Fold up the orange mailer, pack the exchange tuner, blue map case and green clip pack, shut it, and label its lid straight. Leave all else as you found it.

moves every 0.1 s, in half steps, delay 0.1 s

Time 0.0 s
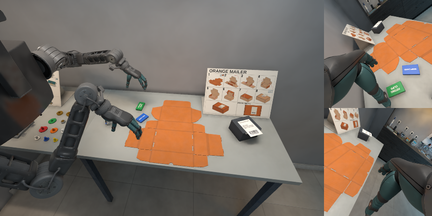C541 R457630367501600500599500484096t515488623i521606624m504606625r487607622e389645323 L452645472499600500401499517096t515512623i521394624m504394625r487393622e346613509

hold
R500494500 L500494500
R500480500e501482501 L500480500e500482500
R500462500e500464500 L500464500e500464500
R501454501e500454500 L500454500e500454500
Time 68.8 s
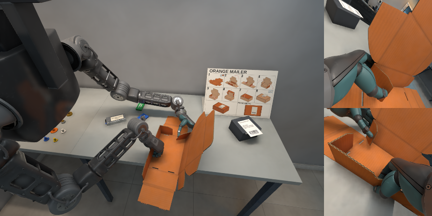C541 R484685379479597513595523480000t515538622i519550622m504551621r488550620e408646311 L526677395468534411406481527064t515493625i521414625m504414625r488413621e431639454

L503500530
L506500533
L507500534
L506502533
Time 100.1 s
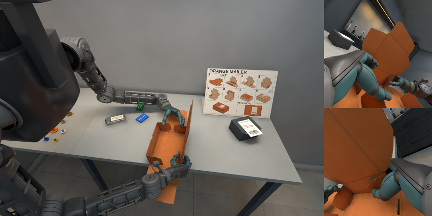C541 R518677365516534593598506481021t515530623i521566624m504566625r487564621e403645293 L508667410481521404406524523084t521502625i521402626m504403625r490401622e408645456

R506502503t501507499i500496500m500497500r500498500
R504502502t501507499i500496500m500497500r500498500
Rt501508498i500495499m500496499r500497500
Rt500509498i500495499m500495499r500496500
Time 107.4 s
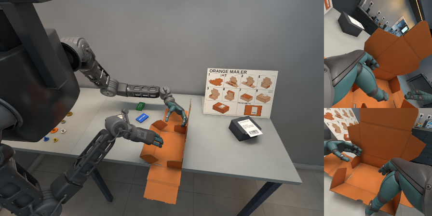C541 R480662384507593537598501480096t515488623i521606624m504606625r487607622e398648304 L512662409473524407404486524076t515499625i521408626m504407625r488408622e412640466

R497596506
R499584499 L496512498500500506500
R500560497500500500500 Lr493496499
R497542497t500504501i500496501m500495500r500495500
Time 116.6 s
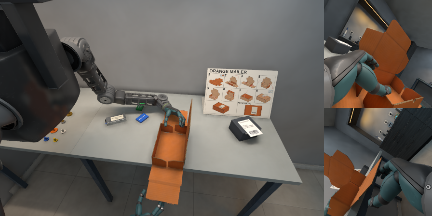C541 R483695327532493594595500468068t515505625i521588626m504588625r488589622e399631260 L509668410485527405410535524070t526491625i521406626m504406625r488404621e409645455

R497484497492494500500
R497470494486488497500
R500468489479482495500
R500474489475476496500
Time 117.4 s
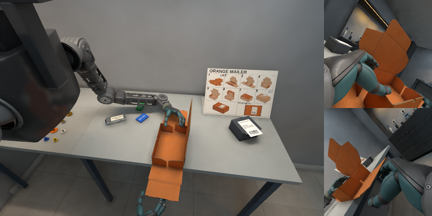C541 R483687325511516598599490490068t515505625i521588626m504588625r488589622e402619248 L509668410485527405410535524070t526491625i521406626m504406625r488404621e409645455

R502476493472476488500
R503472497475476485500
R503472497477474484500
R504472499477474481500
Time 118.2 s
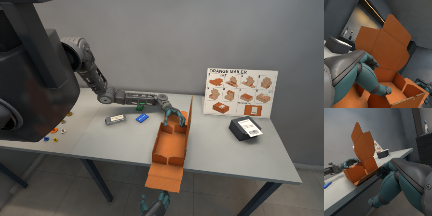C541 R484677323487551585591471531068t515505625i521588626m504588625r488589622e411604240 L509668410485527405410535524070t526491625i521406626m504406625r488404621e409645455

R507472513485480473500
R508472517484480471500
R508472523484484468500
R509470527484488468500i500501501
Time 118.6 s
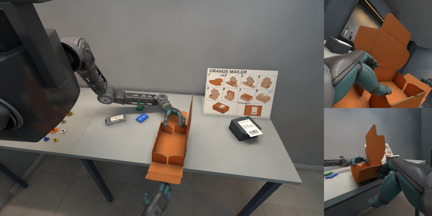C541 R486672326486563576577458548068t515505625i521588625m504588625r488589622e414600240 L509668410485527405409535524070t527491625i521406626m504406625r488404621e409645455

R507474531484488468500
R509476533483488467500
R509478536484490465500
R510482537484492465500
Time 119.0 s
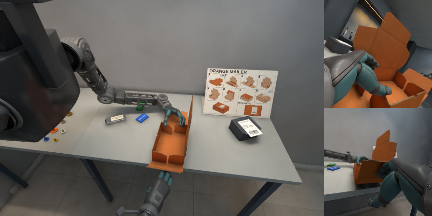C541 R489666332498575566559447561068t515505625i520588626m504588625r488589622e416598239 L509668410485527405409535524071t527492625i521406626m504406625r488405621e409645455

R511486539483492467500
R511490539483490467500
R510492540484490465500i501501500
R509494536487492468500
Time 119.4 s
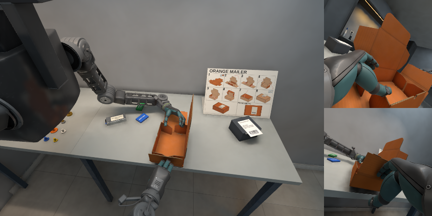C541 R493663339512581558543443570068t515505625i521588626m504588625r488589622e419599241 L509668410485527405410535524071t527492625i521406626m504406625r488405621e409645455

R505496523491496481500
R500500508496498493500
R497502500
Ri500502499
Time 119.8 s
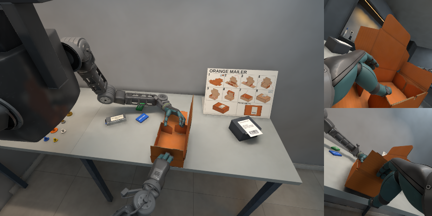C541 R495662344523582553532443576068t515505625i521587626m504588625r488589622e421600242 L509668410485527405410535524071t527492625i521406626m504406625r488405621e409645455

R497500503
R501498518500496500500
R506496536500492500500
R508496544500490500500
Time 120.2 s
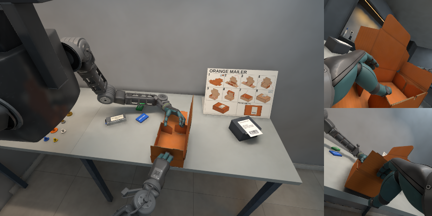C541 R495662346522582553530442576068t515505625i521587625m504588625r488589622e424600244 L509668410485527405409535524071t527492625i521406626m504406625r488405621e409645455

R508500544499490501500i500503500
R508510541499488501500
R507522543500486500500
R504534543501488501500i500508501
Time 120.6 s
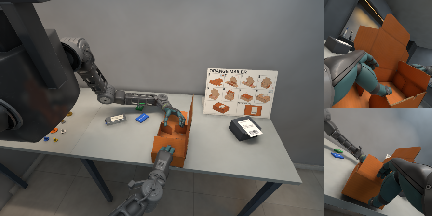C541 R498662355517582555524443578067t515505625i521585625m504588625r488589622e432602250 L509668410485527405410535524071t527492625i521406626m504405625r488405621e409645455

R504538534499490501500t500504500i500500501m500496500r500496500
R508536523493494501500i500496500
R511530517486496502500i500497500
R514522512476498506500t500499500i500502500m500500501
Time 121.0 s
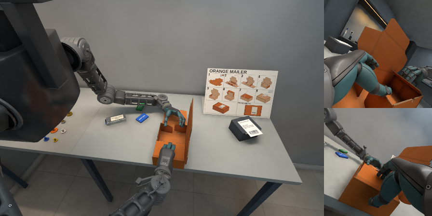C541 R500669361513583554519445581062t515508625i521586626m504585625r488585622e438604257 L509668410485527405410535524071t527492625i521406626m504405625r488405621e409645455

R518516508469500507500t501507500i500498500m500497500
R523512504466500507500r500496500
R520512501466500507500
R514506498477502505500t500496500i500499500m499499500r500501500 L493512498
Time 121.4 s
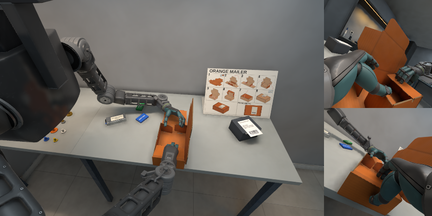C541 R503673362508593535521464591055t516514625i521584626m505585625r488583622e451589264 L509668410485527405410535524071t527492625i521406626m504405625r488405621e409645455

Rt499495500
R494504497
hold
hold
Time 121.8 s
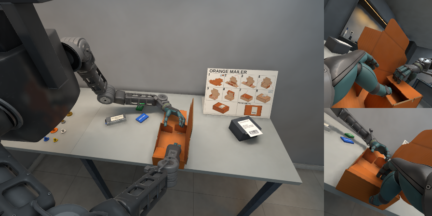C541 R505673362507596528522471593060t515510625i521584626m504585625r488585622e453585265 L509668410485527405410535524071t527492625i521406626m504405625r488405621e409645455

R499510501490498504500t500501500m500500501r500495500
R501516504480496505500t500508499i500496500m501498500
R504518507477496505500
R503520503479498503500t500507500i500496500m500497500r500497500
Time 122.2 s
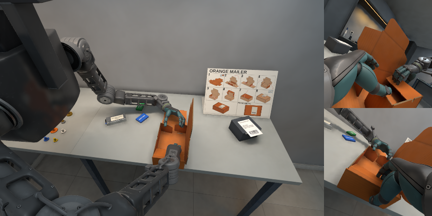C541 R505675362505597522521477595057t515512625i521583625m504585625r488581622e457581269 L509668410485527405410535524071t527492625i521406626m504405625r488405621e409645455

R501522499481498504500t500505500i500495500m500496500r500499500
R500522497486498502500t500505500m500496500r500499500
R497520497489500502500i500495500m500496500r500499500
R496514496489500502500t500505500i500495500m500496500
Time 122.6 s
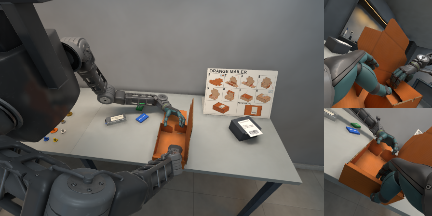C541 R506679361502600509520491598044t515520624i521578625m504580625r488579622e462575279 L509668410485527405410535524071t527492625i521406626m504405625r488405621e409645455

R496512496487500504500m500496500
R496512496489500502500t500504499i500496499m500496499r500499500
R496508496493500501500t500504499i500495499m500496500
Rt500504499r500499500
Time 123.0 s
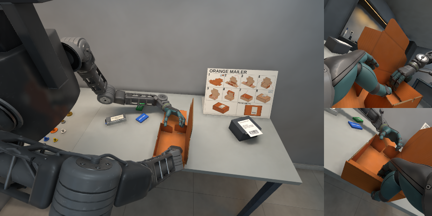C541 R506682360500600501520499598035t515525624i521573625m504575625r488578622e464571284 L509668410485527405410535524071t527492625i521406626m504405625r488405621e409645455

R496500496t500504500i500496500m500497500r500499500
R496500493t500505500i500496500r500498500
R496500493t501506499i500494499m500496499
R497500494t500507498i500493499m500495499r500498500
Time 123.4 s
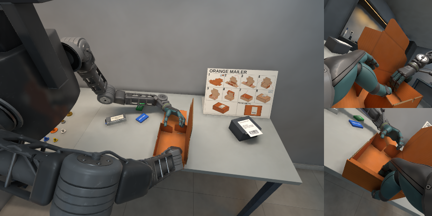C541 R505682359500600500520500598029t515529624i521572625m504573625r488576622e464571284 L509668410485527405410535524071t527492625i521406626m504405625r488405621e409645455

R496500496503500500500t500507498i500492498m500494499r500498499
R496500496t500507498i500492498r500498499
R497500494504500499500t500508498m500496499r500498500
R499500496504500499500t501508498i499493499m500497499
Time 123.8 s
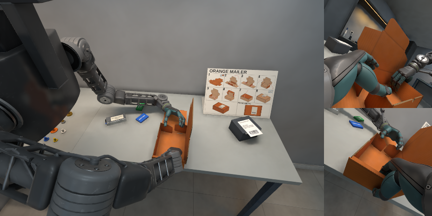C541 R505682359500600502520498598020t515533622i521567624m504568624r488574621e463572282 L509668410485527405410535524071t527492625i521406626m504405625r488405621e409645455

R496502496t501509498i499493499m500497500r500499500
R497502497503500500500t500509498i499492499m500496500r500498500
R497500497504500499500t500510497i500491498m500495499r500498500
R497500497504500499500t501511497i500491498m500495499r500498500
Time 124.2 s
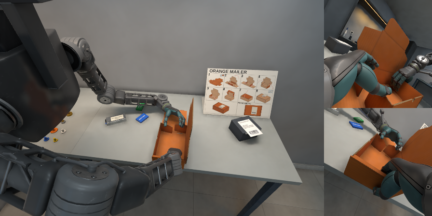C541 R505682358501600504520496598013t516536622i520564624m504565624r488572621e462574279 L509668410485527405410535524071t527492625i521406626m504405625r488405621e409645455

R497500497503500494500t501512496i500490497m500495499r500497500
R496500496502502490500t501513496i500489497m500494499
R494500497502502485500t501514495i500489496m500494498r500497499
R494500500502502482500t501515494i499489496m500494498r500497499
